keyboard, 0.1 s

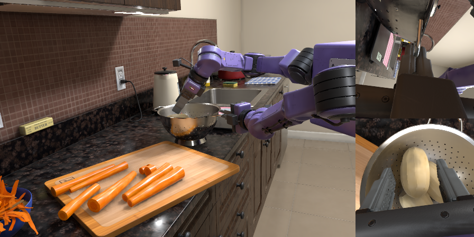R -13 249 1088, -54 78 31, 19 -25 95, 62. L 153 280 1048, -40 5 92, -6 -100 3, 6. Camera 402, -2 27 96, 100 6 0

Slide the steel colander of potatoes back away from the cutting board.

R> d6 r8 s19 i1 e1 l1 x4 L> x1
